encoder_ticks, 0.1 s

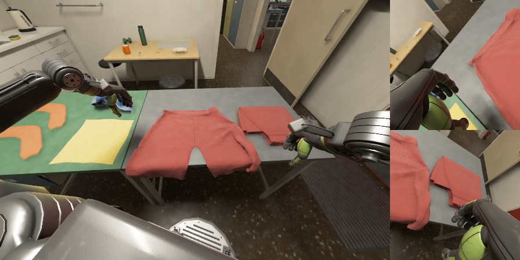R joints 112 61 -103 134 -109 78 -105, 401 -199 965, -8 0 -100, 100 1 -8, 51, tips 15 14 124, 21 80 125, 4 80 125, -13 80 122, -27 82 109. L joints 101 95 -90 113 81 -65 21, 418 448 975, 0 0 -100, -100 0 0, 50, tips 15 -14 124, 21 -79 125, 4 -80 125, -12 -79 122, -28 -82 109. Torso joints 360. Base. Head 18 48. Camera 94 24 1328, 64 21 -74, 31 -95 0
3319,2739,877,3570,802,2930,859,51,15,14,124,21,80,125,4,80,125,-13,80,122,-27,82,109,3195,3124,1022,3334,2969,1307,2284,50,15,-14,124,21,-79,125,4,-80,125,-12,-79,122,-28,-82,109,360,0,0,2048,2253,2593

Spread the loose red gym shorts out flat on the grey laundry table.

3319,2738,877,3570,802,2930,859,51,15,14,124,21,80,125,4,80,125,-13,80,122,-27,82,109,3195,3123,1022,3333,2970,1307,2284,50,15,-14,124,21,-80,125,4,-80,125,-12,-79,122,-27,-82,109,360,-11,55,1971,2253,2593
